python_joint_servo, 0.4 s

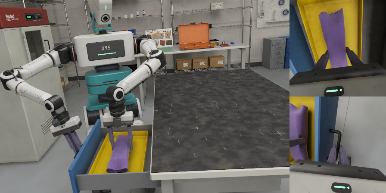R joints 69 54 -92 100 -99 60 -117, 459 -208 38, 8 26 -96, -27 -92 -27, 12. L joints 82 0 -105 59 -89 73 43, 518 -13 53, 0 0 -100, 28 96 0, 69. Torso joints 304. Base. Camera 1494 -90 606, -93 19 -31, 23 97 -9
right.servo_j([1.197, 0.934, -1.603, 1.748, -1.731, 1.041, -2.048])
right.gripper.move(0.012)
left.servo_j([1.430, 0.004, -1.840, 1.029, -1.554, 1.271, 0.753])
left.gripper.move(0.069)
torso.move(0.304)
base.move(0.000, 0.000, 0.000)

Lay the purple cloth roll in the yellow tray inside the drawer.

right.servo_j([1.197, 0.938, -1.605, 1.743, -1.727, 1.049, -2.059])
right.gripper.move(0.001)
left.servo_j([1.361, -0.092, -1.860, 0.914, -1.577, 1.233, 0.749])
left.gripper.move(0.059)
